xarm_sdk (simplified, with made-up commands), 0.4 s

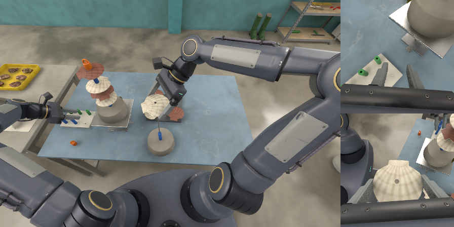R 366 -24 356, -15 59 -79, 97 24 0, 101. L 560 403 129, 28 -59 -75, -90 -43 0, 40. Base. Camera 43 -13 770, 55 -11 -83, -19 -98 0
right.set_servo_cartesian([366.3, -24.2, 356.2, 179.8, -37.8, 104.1])
right.set_gripper_position(782)
left.set_servo_cartesian([559.7, 403.1, 128.8, 179.7, -41.0, -64.1])
left.set_gripper_position(310)
base.move(0.0, 0.0, 0.0)

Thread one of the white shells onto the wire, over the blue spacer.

right.set_servo_cartesian([366.5, -24.4, 356.2, 179.9, -37.8, 104.1])
right.set_gripper_position(737)
left.set_servo_cartesian([618.7, 421.7, 89.8, 179.9, -38.2, -60.6])
base.move(0.1, -0.2, 0.0)
